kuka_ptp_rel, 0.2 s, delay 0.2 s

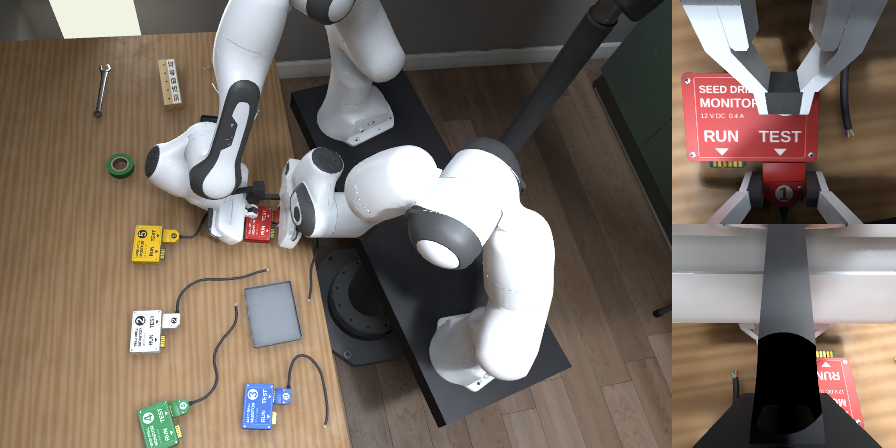R joints 11 24 11 128 29 68 25, 413 -121 35, -67 29 -69, 39 92 0, 0. L joints 46 23 7 134 -52 14 79, 347 -92 17, 26 -11 -96, -40 -92 0, 31. Camera 624 466 1254, -28 -36 -89, -91 39 14

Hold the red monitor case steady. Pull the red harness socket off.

R: GRIP(0.3)
L: PTP_REL {A1 0.46, A2 -0.35, A3 -0.26, A4 0.59, A5 -0.46, A6 -0.20, A7 0.75}
L: GRIP(0.4)
